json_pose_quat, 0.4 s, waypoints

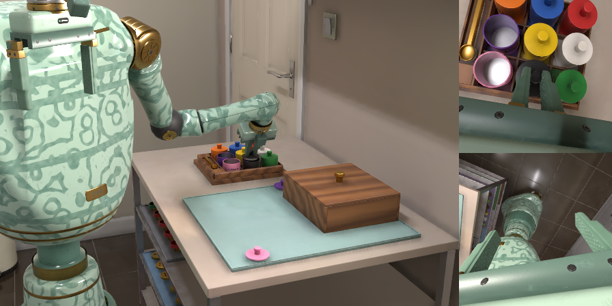R 344 -226 479, 0 0 -100, 0 -100 0, 110. L 79 704 84, -45 34 -83, 59 80 1, 15. Base. Camera 1042 -780 670, -55 77 -32, 82 57 -1
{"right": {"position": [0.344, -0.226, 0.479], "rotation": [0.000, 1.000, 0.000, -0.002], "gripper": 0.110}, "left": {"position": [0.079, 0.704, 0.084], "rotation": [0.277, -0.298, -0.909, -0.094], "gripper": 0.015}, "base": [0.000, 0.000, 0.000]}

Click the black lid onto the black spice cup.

{"right": {"position": [0.344, -0.226, 0.480]}, "left": {"position": [0.078, 0.705, 0.061], "rotation": [0.276, -0.299, -0.909, -0.094], "gripper": 0.008}}
